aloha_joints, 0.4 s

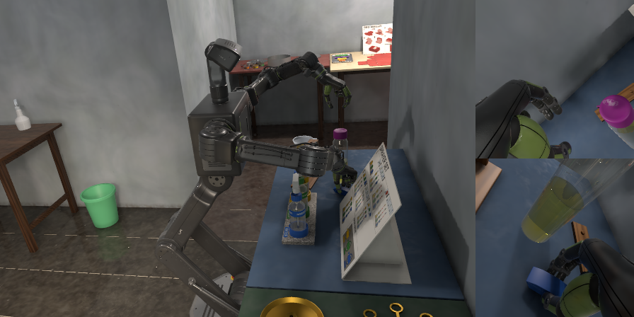R joints 83 12 -110 91 57 -38 41, 458 96 821, 0 0 -100, 56 83 0, 19, tips 15 31 124, 24 65 125, 5 65 124, -10 40 60, -21 40 54. L joints 103 75 -77 121 82 -75 36, 450 289 1116, 10 -3 -99, -97 21 -11, 39, tips 15 -20 124, 24 -74 125, 6 -74 125, -10 -40 66, -21 -39 60. Torso joints 409. Base. Camera 396 -1357 1642, -22 89 -41, 98 19 -11
[1.803, 1.318, -1.343, 2.111, 1.428, -1.303, 0.621, 0.41, 0.015, -0.020, 0.124, 0.024, -0.074, 0.125, 0.006, -0.074, 0.125, -0.010, -0.040, 0.066, -0.021, -0.039, 0.060, 1.454, 0.215, -1.915, 1.597, 0.996, -0.656, 0.721, 0.20, 0.015, 0.031, 0.124, 0.024, 0.065, 0.125, 0.005, 0.065, 0.124, -0.010, 0.040, 0.060, -0.021, 0.040, 0.054, 0.409, 0.000, 0.000, 0.000]

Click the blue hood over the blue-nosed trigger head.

[1.803, 1.318, -1.343, 2.111, 1.429, -1.303, 0.621, 0.41, 0.015, -0.020, 0.124, 0.024, -0.073, 0.125, 0.006, -0.074, 0.125, -0.010, -0.041, 0.067, -0.021, -0.039, 0.060, 1.521, 0.233, -1.880, 1.648, 1.070, -0.702, 0.700, 0.04, 0.018, 0.061, 0.112, 0.021, 0.049, 0.119, 0.005, 0.050, 0.118, -0.010, 0.041, 0.058, -0.021, 0.041, 0.052, 0.409, 0.000, 0.000, 0.000]
